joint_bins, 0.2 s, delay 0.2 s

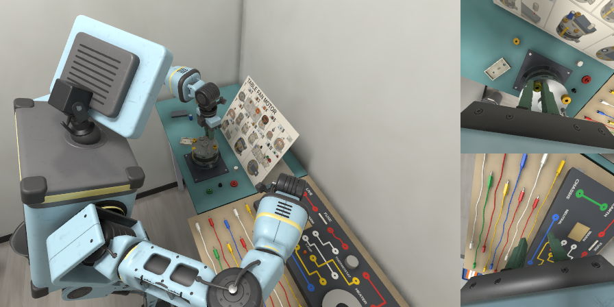R joints 139 58 -118 100 -77 84 -83, 497 -355 1013, -1 -1 -100, 86 52 -1, 42. L joints 117 31 -92 97 94 -90 -108, 507 132 990, 0 0 -100, 10 -99 0, 17. Torso joints 440. Base. Camera 158 -608 1794, 35 56 -75, 87 -50 3

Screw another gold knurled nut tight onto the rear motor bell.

129 128 128 128 128 128 128 97 130 128 127 129 129 129 82 0 127 128 128 128
